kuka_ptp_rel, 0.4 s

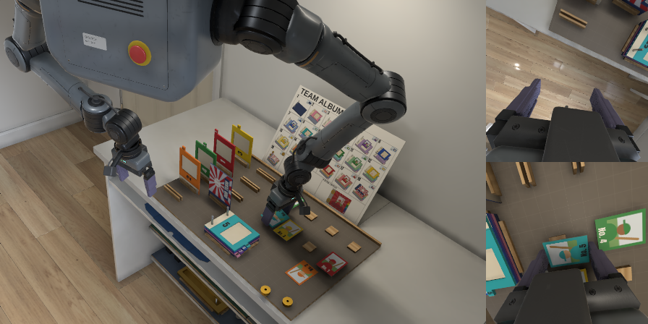R joints 46 49 -116 87 -17 -17 55, 294 -273 26, 9 20 -98, 88 -47 -2, 75. L joints 24 38 -114 124 12 -82 85, 93 84 165, 17 -3 -99, -22 -98 0, 94. Torso joints 718. Base. Camera -803 -502 1053, 76 24 -60, 36 -93 8

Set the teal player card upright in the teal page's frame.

R: PTP_REL {A1 1.04, A2 1.67, A3 0.30, A4 2.72, A5 -1.11, A6 -0.98, A7 0.12}
R: GRIP(64.7)
L: PTP_REL {A1 -0.08, A2 -0.08, A3 0.11, A4 -0.07, A5 -0.02, A6 0.00, A7 -0.04}
